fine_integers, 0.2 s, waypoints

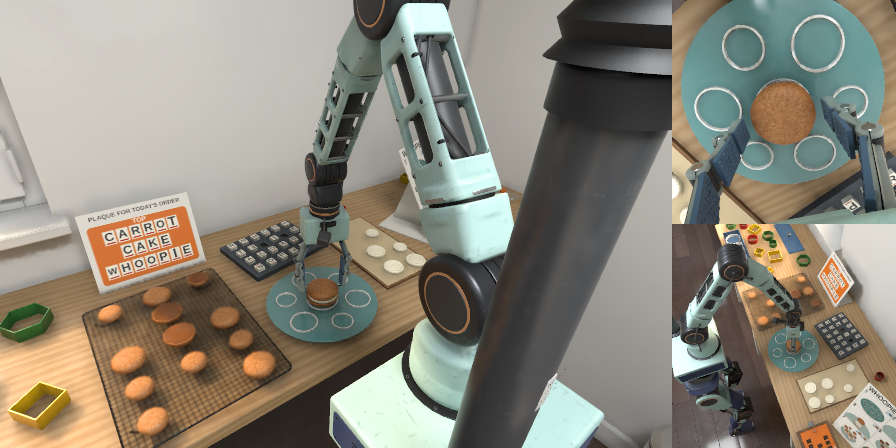R 434 -59 73, 1 0 -100, 34 94 1, 84. Base. Camera -157 360 647, 69 -53 -50, -59 -80 3
43422,-5948,7258,5472,30841,96,8444,0,0,0

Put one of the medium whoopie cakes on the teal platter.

45846,-559,10900,5537,30792,167,8443,5,24,3
